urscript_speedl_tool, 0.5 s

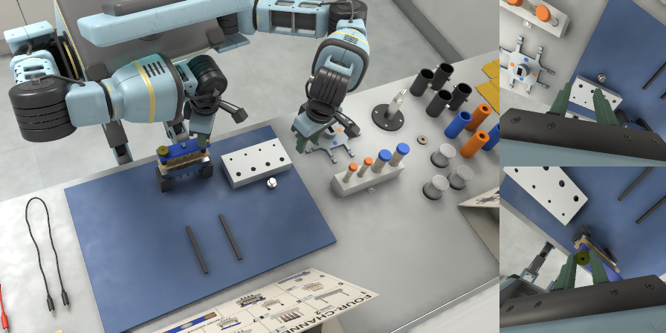R -13 892 628, 0 100 0, -15 0 -99, 24. L 243 886 625, 0 100 0, -78 0 -63, 38. Base. Camera 1066, 10 85 52, 99 -11 0

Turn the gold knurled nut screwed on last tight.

speedl(in_tool([0.000, 0.000, -0.001, 0.00, -0.01, 1.02]), a=5) # right
rq_move(255) # right
speedl(in_tool([0.000, 0.000, 0.000, 0.00, 0.00, 0.00]), a=5) # left
rq_move(166) # left
set_base([0.000, 0.000, 0.000])
